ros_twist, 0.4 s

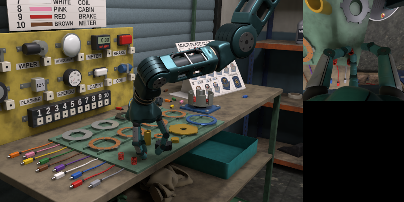R 322 363 34, -7 -5 -100, -92 39 5, 25, tips 0 -15 153, 26 15 152, -15 9 155. Base. Camera -205 1055 414, 57 -78 -26, -80 -60 1

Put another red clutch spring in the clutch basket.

twist: {linear: {x: 0.000, y: 0.001, z: 0.030}, angular: {x: 0.00, y: 0.00, z: 0.00}}
gripper: {position: 0.010}
thumb: {thumb_x: 0.000, thumb_y: -0.002, thumb_z: 0.002}
index: {index_x: 0.000, index_y: 0.000, index_z: 0.000}
middle: {middle_x: 0.002, middle_y: 0.000, middle_z: -0.002}
cmd_vel: {linear: {x: 0.000, y: 0.000}, angular: {z: 0.000}}
